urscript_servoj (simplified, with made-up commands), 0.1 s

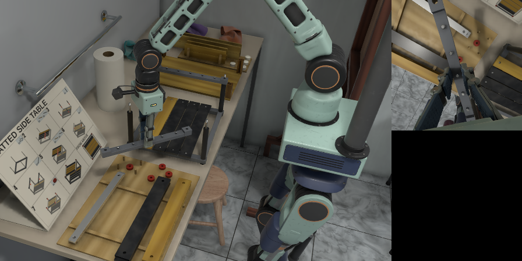R joints -1 38 21 106 -19 39 -10, 493 152 197, 1 2 -100, 68 -73 -1, 21. Torso joints 445. Camera 135 1094 1049, 17 -76 -63, -96 -27 7
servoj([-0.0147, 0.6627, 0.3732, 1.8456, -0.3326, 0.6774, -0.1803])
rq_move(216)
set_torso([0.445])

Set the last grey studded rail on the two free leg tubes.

servoj([0.0327, 0.6058, 0.3476, 1.8870, -0.2843, 0.6777, -0.1283])
rq_move(234)
